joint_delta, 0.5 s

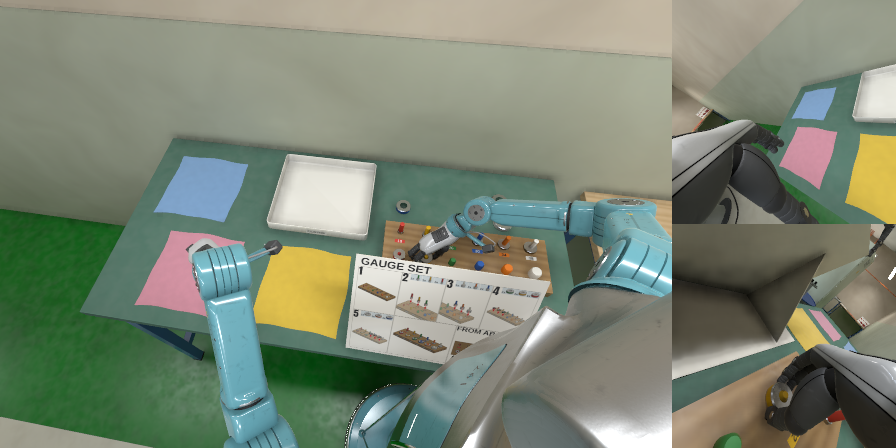R joints -7 59 -24 90 93 -38 -67, 316 -367 887, 1 -1 -100, 58 81 0, 33, tips 15 25 124, 21 73 125, 4 74 125. L joints 50 1 -29 91 7 -101 29, 559 83 1191, 0 0 -100, -100 0 0, 96, tips 15 12 123, 21 -106 124, 4 -106 125. Torso joints 498. Base. Camera 201 138 1834, 35 -38 -86, -75 -66 -2

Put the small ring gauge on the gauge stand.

R501497499496499500497485t500513497i499491498m500495499 B500500500
